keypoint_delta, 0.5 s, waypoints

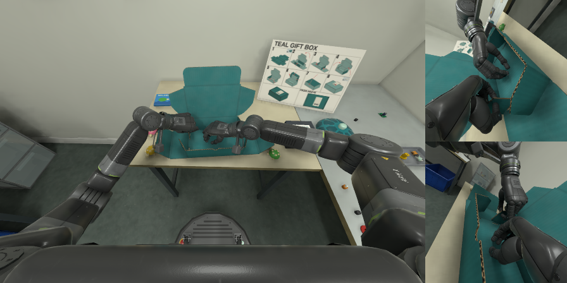R -11 535 380, -29 95 12, -88 -32 37, 12, tips 15 34 124, 21 61 125, 4 61 126, -13 61 122, -28 63 109. L -105 510 418, 3 90 43, -98 10 -15, 0, tips 16 -36 105, 19 -50 107, 6 -45 63, -10 -43 56, -22 -42 51. Base. Head 0 52. Camera 557, 0 82 58, 100 0 0

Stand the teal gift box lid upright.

R502512501520507492485496507t492481502i500499500m500500500r500500500l500500500 L502509503492503492501503494t505484491i504516487m500500500r500501500l500500500 B500500500
